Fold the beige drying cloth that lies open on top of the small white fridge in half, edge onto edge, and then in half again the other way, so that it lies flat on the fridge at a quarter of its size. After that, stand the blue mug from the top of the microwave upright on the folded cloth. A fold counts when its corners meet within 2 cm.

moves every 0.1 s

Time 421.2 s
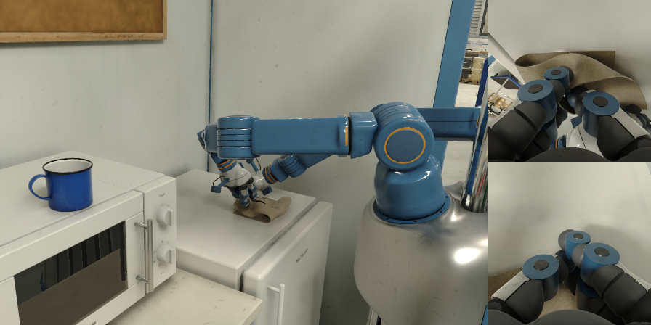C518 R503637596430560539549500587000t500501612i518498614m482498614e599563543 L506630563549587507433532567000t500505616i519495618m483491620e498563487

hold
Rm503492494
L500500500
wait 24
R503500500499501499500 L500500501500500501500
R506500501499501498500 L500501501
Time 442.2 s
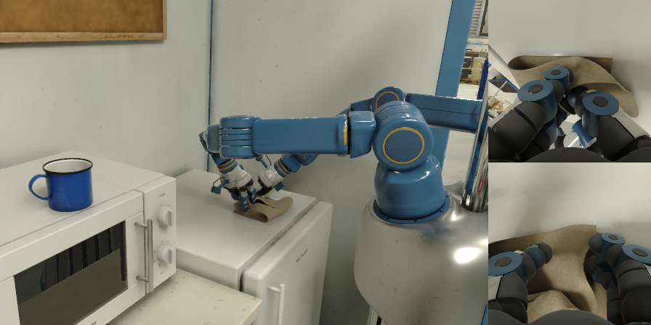C518 R513636591431571512541525588037t500470616i515529618m485529617e604553550 L506633565546588505432532566000t500505616i519495618m483491620e499564490

R500496501486500509500
R500496501486500509500
R501497501486500509500
R501497501486500509500
R501497502486500509500
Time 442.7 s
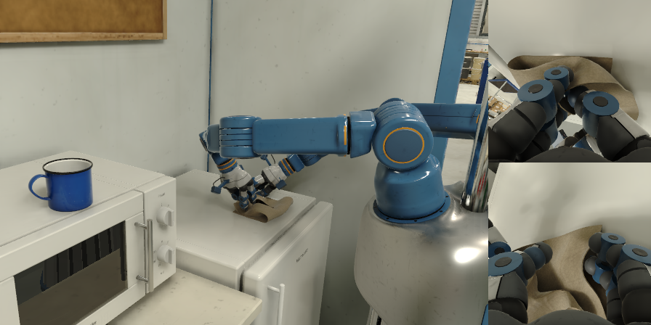C518 R513634591420560494534554577037t500470616i515529618m485529617e610563554 L506633565546588505432532566000t500505616i519495618m483491620e499564490

R501498502487500508500
R500499500492500505500
hold
hold
hold
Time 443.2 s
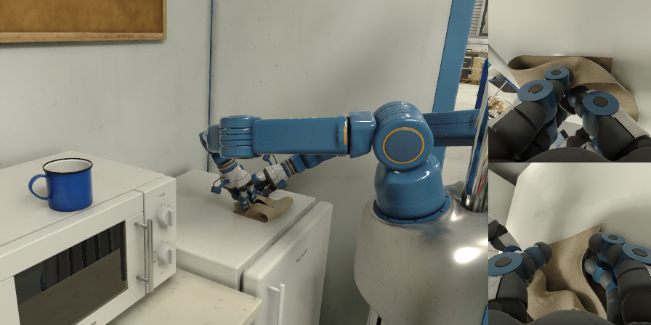C518 R513633592416553487530566569036t500470616i515529618m485529617e610571553 L506633565546588505432532566000t500505616i519495618m483491620e499564490

hold
R499500498500500501500m500500501
R497500496501501502500
R497500495502502503500
R497500495
